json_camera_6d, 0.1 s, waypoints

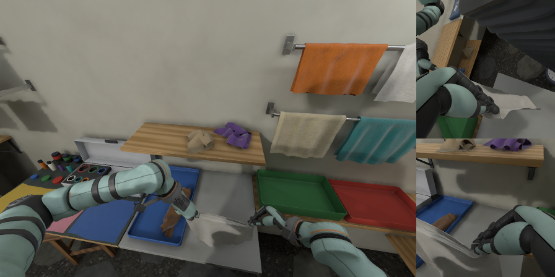R 140 268 477, -70 57 43, 10 -52 85, 0, tips 12 38 105, 18 42 105, 3 40 105. L -63 254 493, 2 64 77, -87 -37 33, 0, tips 9 -45 102, 17 -34 102, 2 -46 109. Base. Head 9 36. Camera 769, 0 -81 -59
{"right": {"position": [0.140, 0.268, 0.477], "rotation": [-0.704, -0.639, -0.310, 0.100, -0.521, 0.848], "gripper": 0.000, "thumb": [0.012, 0.038, 0.105], "index": [0.018, 0.042, 0.105], "middle": [0.003, 0.040, 0.105]}, "left": {"position": [-0.063, 0.254, 0.493], "rotation": [-0.493, 0.677, -0.546, -0.869, -0.367, 0.331], "gripper": 0.000, "thumb": [0.009, -0.045, 0.102], "index": [0.017, -0.034, 0.102], "middle": [0.002, -0.046, 0.109]}, "base": [0.000, 0.000, 0.000], "head": [0.149, 0.621]}

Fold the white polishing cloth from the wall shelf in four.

{"right": {"position": [0.143, 0.287, 0.515], "rotation": [-0.718, -0.620, -0.316, 0.099, -0.540, 0.836], "gripper": 0.000, "thumb": [0.017, 0.070, 0.089], "index": [0.015, 0.021, 0.094], "middle": [0.004, 0.031, 0.099]}, "left": {"position": [-0.063, 0.274, 0.530], "rotation": [-0.516, 0.690, -0.507, -0.856, -0.397, 0.330], "gripper": 0.000, "thumb": [0.016, -0.067, 0.090], "index": [0.015, -0.021, 0.095], "middle": [0.005, -0.028, 0.099]}, "base": [-0.001, 0.000, 0.000], "head": [0.149, 0.622]}
